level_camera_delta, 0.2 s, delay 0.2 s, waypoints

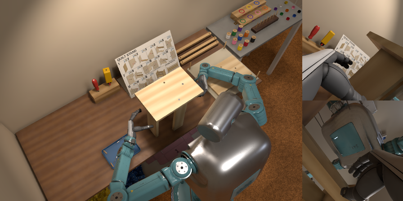R 220 1376 872, -78 -32 -54, 57 1 -82, 38, tips 15 20 124, 21 73 126, 4 73 126. L -59 1341 678, 82 5 57, 57 1 -82, 96, tips 15 13 123, 21 -105 124, 4 -106 126. Base. Camera 2397, -2 86 51, 100 2 0

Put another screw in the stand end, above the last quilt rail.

R500500500500500500499t500500500i501501500m500500499 L499499500500500499500t500500500i500499500m500500500 B500500500
